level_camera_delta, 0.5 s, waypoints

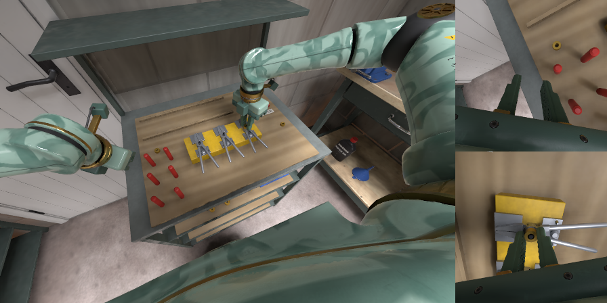R 70 412 395, 0 100 -1, 69 0 -72, 18. L -295 362 227, -21 87 46, 93 32 -19, 30. Base. Camera 483, 0 83 56, 100 0 0

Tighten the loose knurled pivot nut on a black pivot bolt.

R500500500501502500511 L500500500
